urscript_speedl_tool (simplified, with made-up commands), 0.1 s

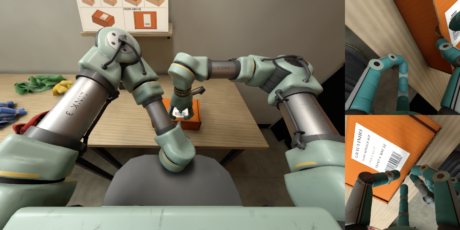R 36 409 346, 1 99 14, -10 14 -99, 33, tips 0 -14 142, 23 14 147, -26 19 148. L 26 482 258, 6 80 59, 8 -59 80, 42, tips 0 73 144, 6 -2 144, -7 -2 145. Base. Head 0 50. Camera 519, 0 77 64, 100 0 0

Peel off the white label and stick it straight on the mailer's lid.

right: speedl(in_tool([0.002, 0.003, -0.003, 0.00, 0.00, 0.00]), a=5)
right: rq_move(191)
right: set_thumb([0.000, 0.000, 0.000])
right: set_index([-0.007, -0.010, -0.002])
right: set_middle([0.000, 0.000, 0.000])
left: speedl(in_tool([-0.002, -0.003, -0.005, 0.00, 0.00, 0.00]), a=5)
left: rq_move(209)
left: set_thumb([0.000, 0.013, -0.002])
left: set_index([0.000, 0.000, 0.000])
left: set_middle([0.000, 0.000, 0.000])
set_base([0.000, 0.000, 0.00])
set_head([0.00, 0.00])
